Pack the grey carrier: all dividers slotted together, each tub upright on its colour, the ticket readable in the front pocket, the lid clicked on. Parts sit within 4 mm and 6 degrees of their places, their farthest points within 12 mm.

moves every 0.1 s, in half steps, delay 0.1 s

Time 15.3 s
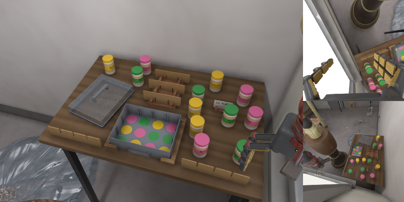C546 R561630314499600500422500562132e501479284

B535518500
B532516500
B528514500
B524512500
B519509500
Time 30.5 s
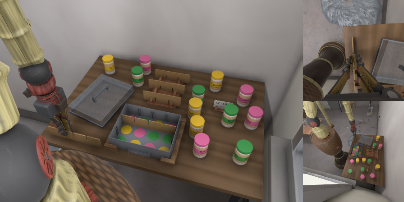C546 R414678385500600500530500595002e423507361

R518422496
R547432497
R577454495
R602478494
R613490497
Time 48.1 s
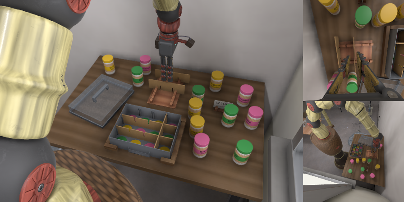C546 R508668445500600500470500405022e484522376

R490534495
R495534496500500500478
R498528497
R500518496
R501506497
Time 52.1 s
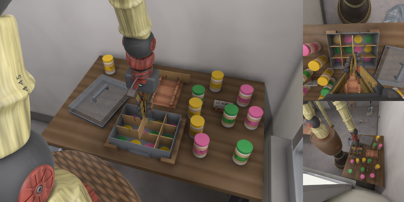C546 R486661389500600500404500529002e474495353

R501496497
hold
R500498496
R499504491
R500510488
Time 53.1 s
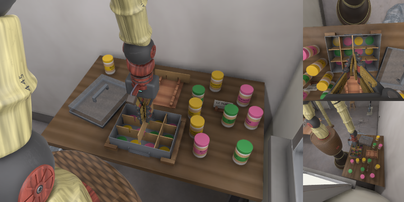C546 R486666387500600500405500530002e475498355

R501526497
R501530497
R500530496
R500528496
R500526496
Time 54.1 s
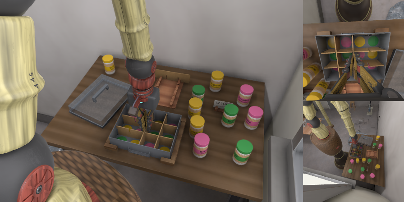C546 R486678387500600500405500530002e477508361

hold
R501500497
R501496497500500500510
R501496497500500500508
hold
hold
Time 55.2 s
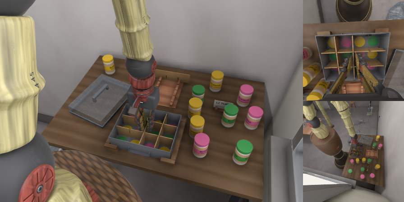C546 R486677387500600500405500530014e477507361

R502458499
R503464501500498500500
R508474516500488500500
R514482534500478500500
R519488550500470500500
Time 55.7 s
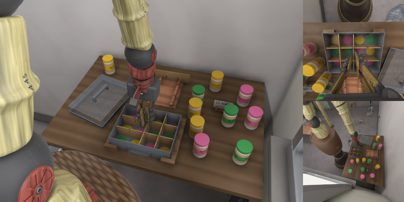C546 R487669390500600500403500524014e476501357

R523490556500466500500
R524492558500462500500
R525492560500460500500
R525492560502460499500
R525494560502462499500
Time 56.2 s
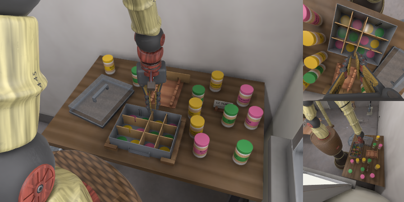C546 R494668406500600499400500491014e478504361

R523496561502462499500
R523496561500462500508
R523496561500462500500
R525496560502462499500
R525496560503462501500
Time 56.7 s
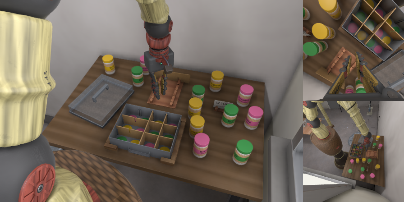C546 R500668422500600499410499457017e480510367

R525496560503462501500
R525496560502462499500
R525496560502460499500
R523496561502460499500
R523496561500462500500
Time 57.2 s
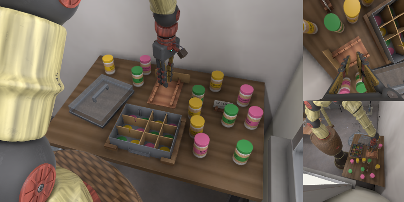C546 R506667439500600499430499428022e483518373

R523496561500462500500
R525496560502462499500
R525496555502464499500
R522496552502466499500
R516494542503472501500
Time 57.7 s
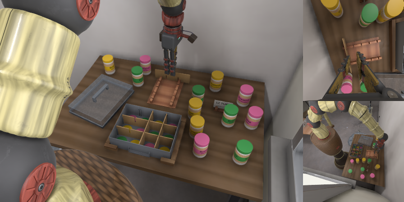C546 R513668456500600499459499409022e485529380

R510496524503482501500
R506494510502492499500
hold
R499496498
hold
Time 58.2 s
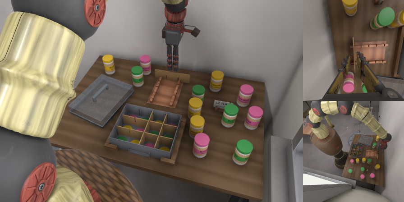C546 R515667461500600499469499405022e486534382

R498500497
R495510496
R492522495
R492534495
R493538497500498500478
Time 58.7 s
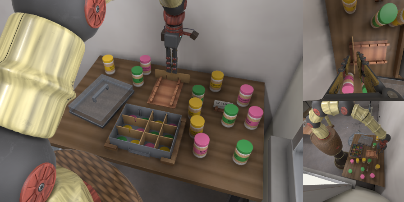C546 R514671461500600499469499405022e486535383

R498532497
R501518497
R500506496
R500500496
Re505508509
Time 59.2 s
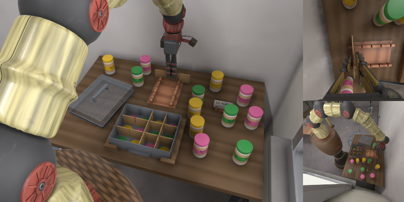C546 R513678461500600499470499405011e486541384

hold
hold
hold
R500478496
R499462494500502500500
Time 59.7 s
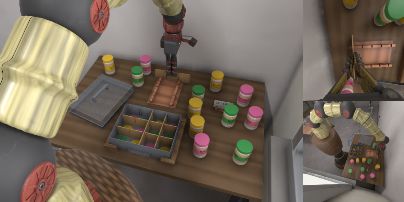C546 R513678461500600500470500405002e486540384

R499450494
R495452489500504500500
R489460478500512500500
R481470465498522501500
R472476451500530500500
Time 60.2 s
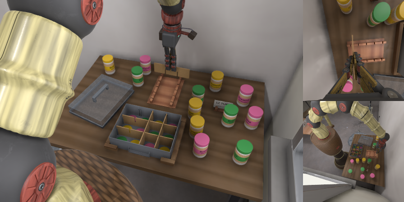C546 R511668458500600500464500407002e485531382

R468476444500536500500
R467482438500538500500
R468486440499540503500
R468490440499540503500
R468490440498538501500
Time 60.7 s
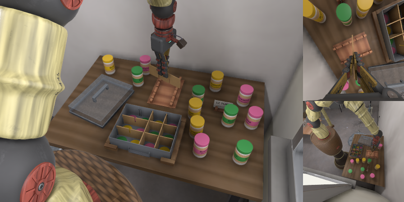C546 R503664443500600500435500424002e481518375

R465490439498538501500
R465492439498538501500
R467492438500538500500
R467494438500538500500
R467494438498538501500
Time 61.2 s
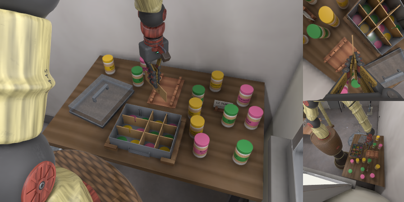C546 R494662428500600500413501451002e476508369

R468494440498538501500
R468494440500540500500
R467496438500540500500
R467496438498538501500
R465496439499538503500
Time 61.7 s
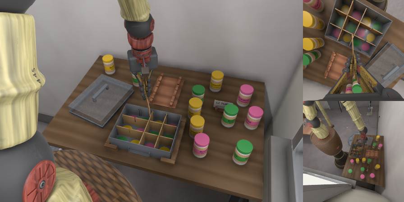C546 R485662412501600500401501485002e472501363

R466496441501538502500
R467496438500538500500
R468496440498536501500
R471498445498534501500
R477498458498528501500
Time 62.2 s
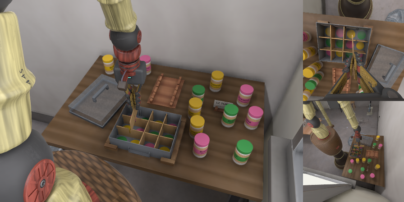C546 R477662397500600500402500519002e468496357

R484498470498518501500
R493496485500508500500
hold
hold
hold
R500504493
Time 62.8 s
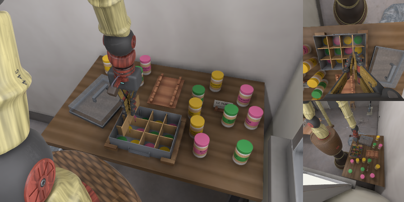C546 R474662393500600500405500530002e466495356

R499510491
R500514493
R500514496
R500518496
R501522497
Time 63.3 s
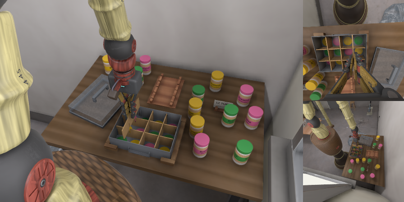C546 R474665392500600499405500530002e466497357

R501526497
R501528497
R500528496
R501528497
R501528497
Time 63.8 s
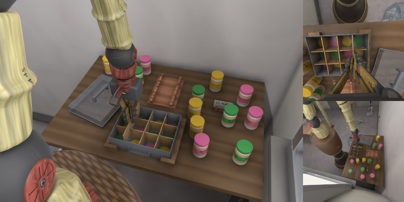C546 R474672392500600500405500530002e467503361

R501526497
R501522497
R501516497
hold
hold
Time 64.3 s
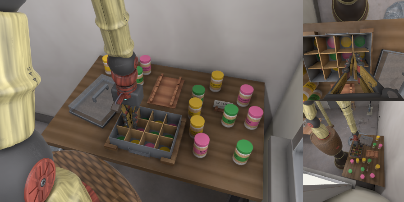C546 R474678392500600499405500530002e468508365

R501500497
R501498497503500501510
R501496497503500501508
hold
hold
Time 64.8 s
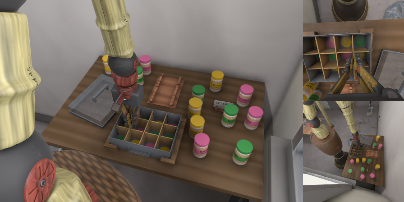C546 R474678392500600500405500530002e468508365

hold
R501498497500500500500
Re499500514
hold
R498494497
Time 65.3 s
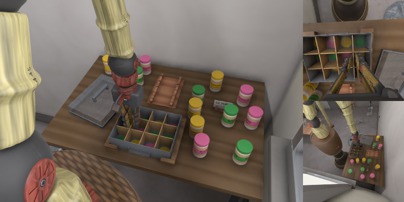C546 R474678392500600500405500530014e468508365

R499478498
R501458497
R510436501500498500500
R524426504500496500500
R555438513500490500500
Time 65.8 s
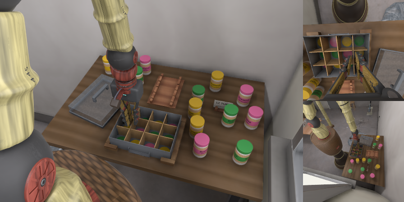C546 R474671392500600500404500529014e468502361

R585458523500482500500
R605480530500478500500
R611492533499478498540
R611496533499478498540
R609496532499478498540
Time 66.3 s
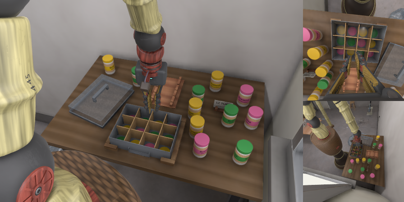C546 R496662398499600500401499515014e480498356

R609496532501478497540
R609496529501478497540
R610496531501478497534
R611496533502476499500
R611498533502476499500
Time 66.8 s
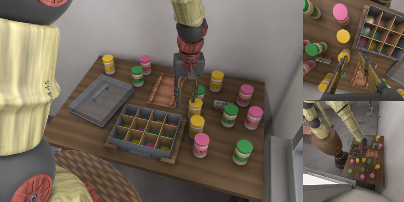C546 R525662407499600499400499494045e495505357

R610496531501478497500
R609496529501478497500
R609496532501478497500
R609498532502478499500
R609498532502478499500
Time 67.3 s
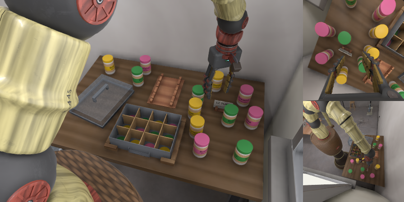C546 R554662416499600499404499473061e509516359

R608496530501478497500
R598496527501480497500
R575496520502486499500
R550496512503490498500
R524494504
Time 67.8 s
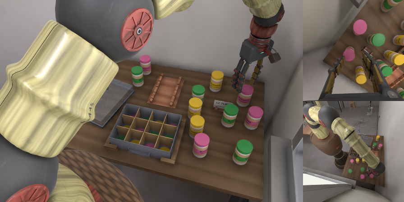C546 R580662424499600499410498456061e521532361

R507494500501498497500
hold
hold
hold
hold
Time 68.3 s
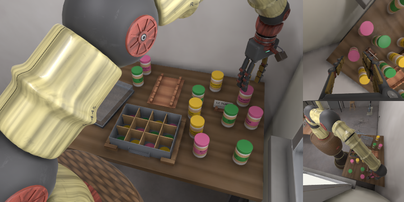C546 R583662425500600500411500454061e523534361

R497498499
hold
hold
hold
R497508499
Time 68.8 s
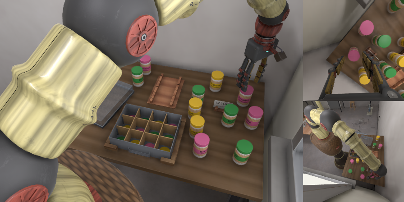C546 R583662426500600500411500454061e523534361

R496520500
R494532499
R497532499500500500483
R498526497
R498516497
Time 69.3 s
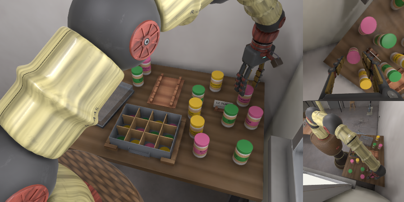C546 R583669426499600499411499454061e523539362

R499504498502500499500
R499498498
hold
hold
hold
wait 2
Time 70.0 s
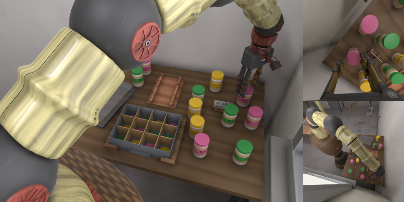C546 R583671426500600500411500454047e523541362

hold
R498494497
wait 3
R501480497
R498460497
R489432493
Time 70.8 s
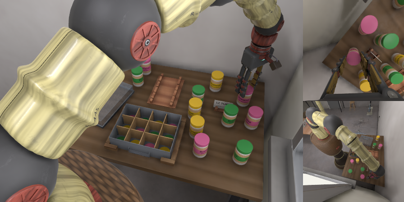C546 R583670426500600500411500454047e523540362

R473416486
R454412479
R432424469
R416442462
R408456460
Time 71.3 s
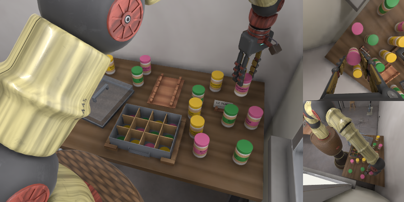C546 R574651422500600501411501454047e516519358

R403472456
R400482456
R401492453
R401496453
R401498453
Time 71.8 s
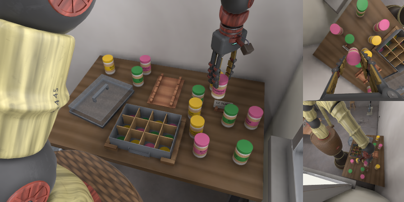C546 R549644411501600501411501454047e502501351

R400500456
R402506455
R402510455
R408518458
R420524462
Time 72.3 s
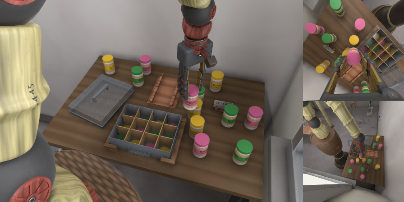C546 R523646400501600500411501454047e489492347

R445530471
R470528486
R490518492
hold
hold
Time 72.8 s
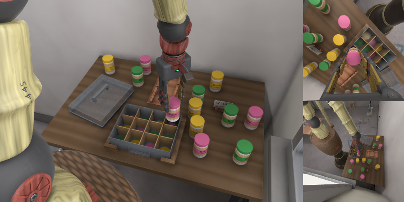C546 R510653394500600500411500454047e485493348

hold
R497510499
R497528502
R498544501
R500548500
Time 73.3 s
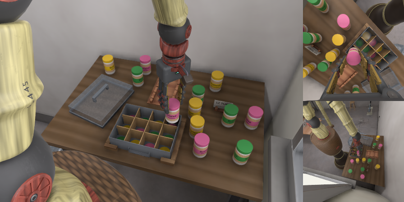C546 R509656394500600500411500454047e486495350

R500546496
R500538496
R501528497
R500520496500500500514
R501510497
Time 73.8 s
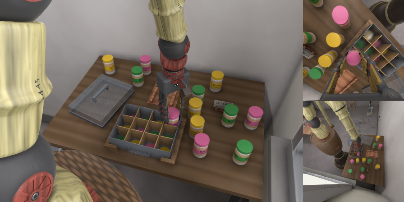C546 R509668395500600500411500454047e489503356

hold
hold
hold
hold
hold
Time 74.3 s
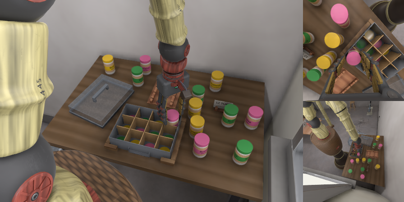C546 R509670395500600499411500454061e489505357

hold
R499480498
R502462499
R506456501
R514464503
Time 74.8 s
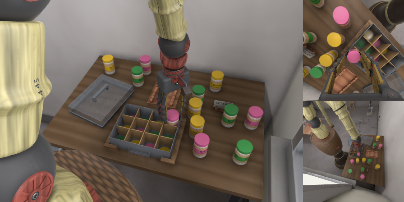C546 R510665395500600500411500454061e488502355

R539476521
R565486540
R580494550
R582496550
R566498539502500499500
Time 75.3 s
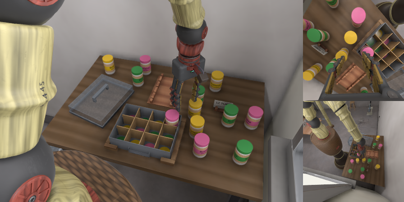C546 R524661404499600499411499454061e493503355

R543500525
R520498509
R506496501
hold
hold
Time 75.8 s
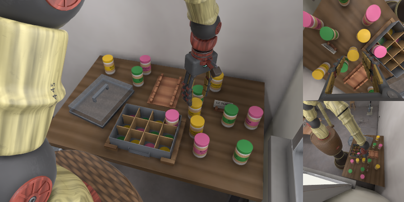C546 R532662409500600500411500454061e498507357

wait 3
R501496497
hold
hold
R502510499
R501522502
R500532500
R500532500500500500484
